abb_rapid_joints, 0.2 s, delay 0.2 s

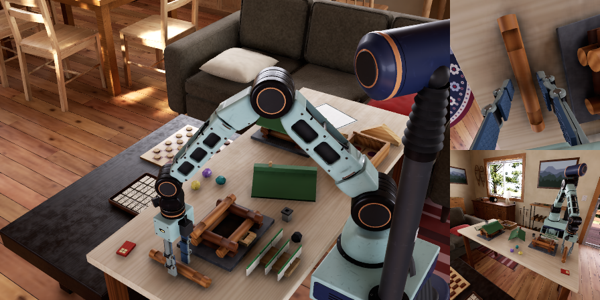R joints -23 38 5 103 -5 39 31, 469 223 35, 0 -1 -100, 0 -100 1, 43. Torso joints 286. Base. Camera -277 983 1093, 50 -67 -55, -81 -59 -3
MoveAbsJ [-23.2,37.6,5.1,103.4,-5.3,39.4,31.1], vmax, fine, tool0;
g_MoveTo 43.4;
Set_torso [285.9];
Set_base [0.0,0.0,0.0];

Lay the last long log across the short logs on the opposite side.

MoveAbsJ [-23.3,38.5,4.9,103.5,-5.4,38.3,31.2], vmax, fine, tool0;
Set_base [0.0,-0.1,0.0];
